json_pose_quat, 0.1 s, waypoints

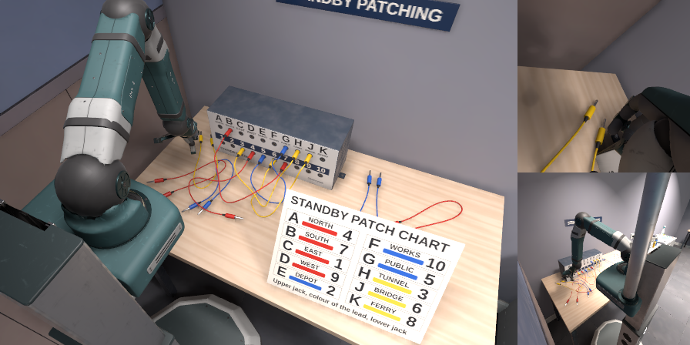R 540 179 99, 7 -10 -99, 88 47 1, 31, tips 16 15 107, 16 78 108, 7 44 74. Base. Camera -149 -433 963, 58 30 -76, 42 -91 -5
{"arm": {"position": [0.540, 0.179, 0.099], "rotation": [0.054, 0.512, 0.857, -0.026], "gripper": 0.031, "thumb": [0.016, 0.015, 0.107], "index": [0.016, 0.078, 0.108], "middle": [0.007, 0.044, 0.074]}, "base": [0.000, 0.000, 0.000]}

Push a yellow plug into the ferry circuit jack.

{"arm": {"position": [0.549, 0.189, 0.085], "rotation": [0.022, 0.565, 0.824, 0.018], "gripper": 0.032, "thumb": [0.015, 0.015, 0.107], "index": [0.016, 0.079, 0.107], "middle": [0.007, 0.044, 0.073]}}
